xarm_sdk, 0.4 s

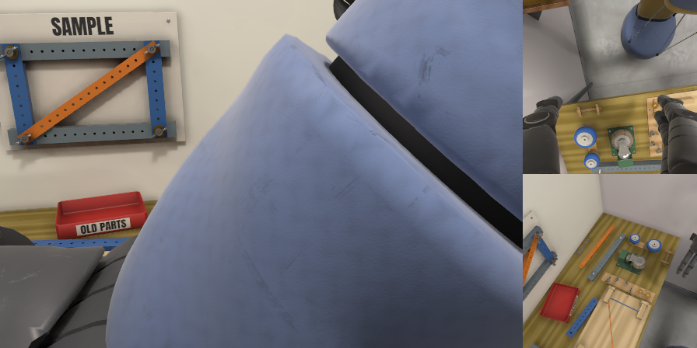R 452 -375 230, 0 0 -100, 0 100 0, 152, tips 0 -92 177, 15 90 178, -15 90 178. Base. Camera -97 -290 434, 95 6 -30, 6 -100 -2
arm.set_servo_cartesian([451.9, -375.4, 229.7, 179.9, -0.2, -180.0])
arm.set_gripper_position(850)
arm.move_thumb(0.0, -91.8, 176.7)
arm.move_index(15.2, 90.1, 178.2)
arm.move_middle(-15.2, 90.1, 178.2)
base.move(0.0, 0.0, 0.0)

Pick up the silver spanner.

arm.set_servo_cartesian([451.6, -375.7, 230.4, 180.0, -0.2, -180.0])
arm.move_thumb(0.0, -91.7, 176.7)
base.move(37.1, 109.8, 11.0)
